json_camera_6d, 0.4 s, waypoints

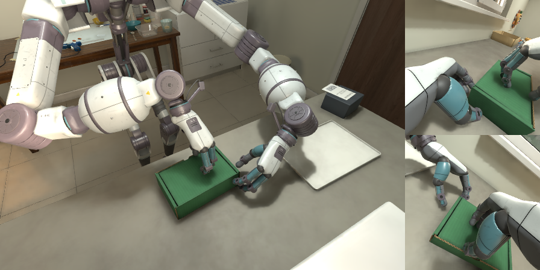R -4 76 719, 2 70 72, 53 60 -60, 47, tips 21 23 153, 30 89 154, 6 93 154. L 122 123 721, -66 46 59, 16 -68 71, 51, tips 21 -22 153, 30 -94 154, 6 -93 154. Base. Camera 1420, -5 -72 -69
{"right": {"position": [-0.004, 0.076, 0.719], "rotation": [0.847, -0.392, 0.359, 0.531, 0.599, -0.600], "gripper": 0.047, "thumb": [0.021, 0.023, 0.153], "index": [0.030, 0.089, 0.154], "middle": [0.006, 0.093, 0.154]}, "left": {"position": [0.122, 0.123, 0.721], "rotation": [-0.731, -0.568, -0.379, 0.162, -0.684, 0.711], "gripper": 0.051, "thumb": [0.021, -0.022, 0.153], "index": [0.030, -0.094, 0.154], "middle": [0.006, -0.093, 0.154]}, "base": [0.000, 0.000, 0.000]}

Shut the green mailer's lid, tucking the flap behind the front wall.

{"right": {"position": [-0.007, 0.065, 0.703], "rotation": [0.832, -0.404, 0.381, 0.555, 0.595, -0.581], "gripper": 0.039, "thumb": [0.021, 0.028, 0.153], "index": [0.030, 0.087, 0.155], "middle": [0.006, 0.085, 0.154]}, "left": {"position": [0.140, 0.111, 0.708], "rotation": [-0.738, -0.561, -0.375, 0.155, -0.682, 0.715], "gripper": 0.040, "thumb": [0.021, -0.028, 0.153], "index": [0.030, -0.093, 0.154], "middle": [0.006, -0.087, 0.154]}, "base": [0.000, 0.000, 0.000]}
